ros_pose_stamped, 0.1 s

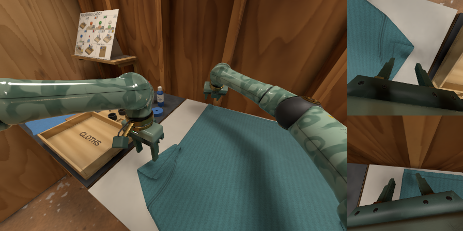R 764 -460 896, 50 -30 -82, -53 -85 -1, 55. L 505 -39 891, 0 -1 -100, 77 64 0, 55. Base. Head -20 34. Camera 232 -31 1214, 77 -28 -57, -34 -94 0
right_pose: {position: {x: 0.7636, y: -0.4599, z: 0.8962}, orientation: {x: 0.916, y: -0.263, z: 0.293, w: 0.078}}
right_gripper: {position: 0.0551}
left_pose: {position: {x: 0.5054, y: -0.0390, z: 0.8915}, orientation: {x: 0.424, y: 0.905, z: -0.002, w: 0.003}}
left_gripper: {position: 0.0555}
base: {forward: 0.0000, left: 0.0000, turn_left: 0.000}
head: {pan: -0.350, tilt: 0.601}

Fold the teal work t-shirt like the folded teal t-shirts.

right_pose: {position: {x: 0.7720, y: -0.4633, z: 0.8628}, orientation: {x: 0.916, y: -0.269, z: 0.286, w: 0.079}}
left_pose: {position: {x: 0.4967, y: -0.0311, z: 0.8586}, orientation: {x: 0.425, y: 0.905, z: -0.002, w: 0.002}}
base: {forward: -0.0001, left: 0.0000, turn_left: 0.000}
